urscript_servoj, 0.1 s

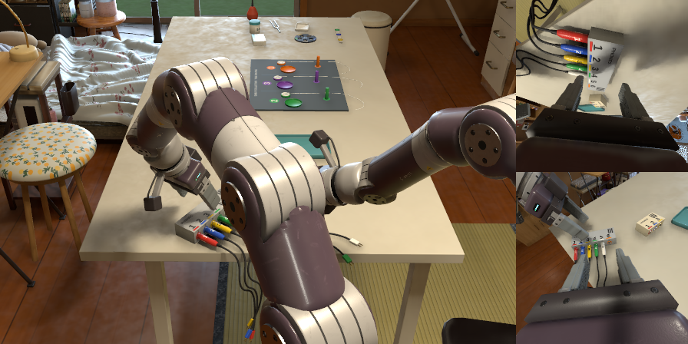R joints -41 46 17 77 129 28 35, 500 300 870, 36 80 -48, 91 -42 0, 50. L joints 42 37 24 72 43 42 -97, 517 459 834, 46 -20 -87, 41 91 0, 66. Torso joints 590. Camera -361 181 1500, 82 15 -56, 18 -98 0
servoj([-0.7139, 0.8086, 0.2925, 1.3407, 2.2584, 0.4926, 0.6069]) # right
rq_move(120) # right
servoj([0.7254, 0.6443, 0.4133, 1.2616, 0.7427, 0.7319, -1.6905]) # left
rq_move(77) # left
set_torso([0.590])

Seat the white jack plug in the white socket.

servoj([0.7367, 0.6594, 0.3505, 1.2131, 0.6762, 0.8132, -1.6090]) # left
